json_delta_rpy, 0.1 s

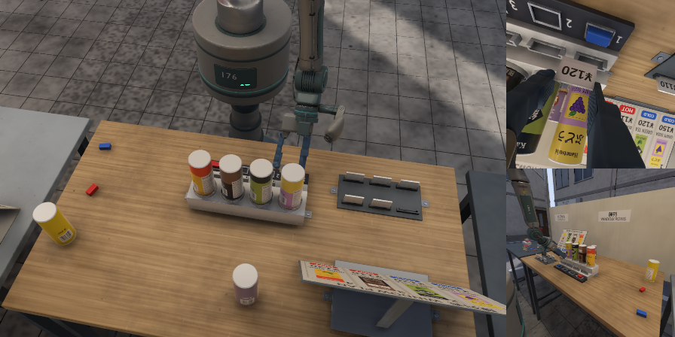R 537 250 102, 67 -2 -74, 3 100 1, 51. Base. Camera 1201 236 1017, -57 -10 -81, -16 99 -1

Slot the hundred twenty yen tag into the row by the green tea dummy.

{"arm": {"position": {"x": 6.2, "y": -18.2, "z": 0.0}, "grip": 0.51}}
